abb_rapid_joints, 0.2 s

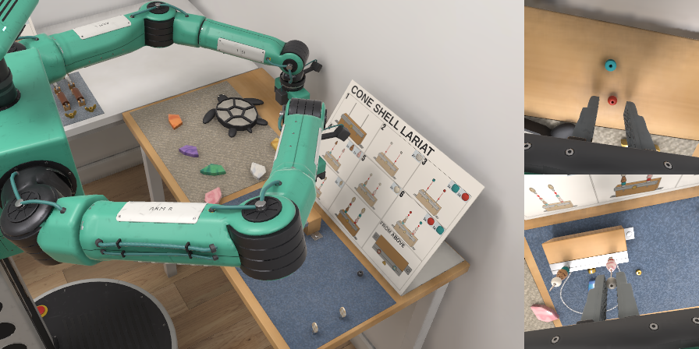R joints 110 42 -112 102 -77 80 -130, 590 -212 136, 0 -1 -100, 10 -99 1, 13. L joints 87 19 -96 60 -90 82 -134, 751 139 29, 1 0 -100, 10 -99 0, 31. Torso joints 552. Base. Camera 147 -953 1025, 31 65 -70, 91 -42 1
T_ROB_R: MoveAbsJ [110.2,41.6,-111.7,101.7,-77.3,79.6,-129.6], vmax, fine, tool0;
T_ROB_R: g_MoveTo 12.5;
T_ROB_L: MoveAbsJ [86.8,19.3,-95.5,59.8,-89.6,82.3,-133.5], vmax, fine, tool0;
T_ROB_L: g_MoveTo 31.5;
Set_torso [552.3];
Set_base [0.0,0.0,0.0];

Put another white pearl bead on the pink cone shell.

T_ROB_R: MoveAbsJ [109.8,41.6,-111.8,101.9,-77.7,79.3,-129.5], vmax, fine, tool0;
T_ROB_R: g_MoveTo 0.3;
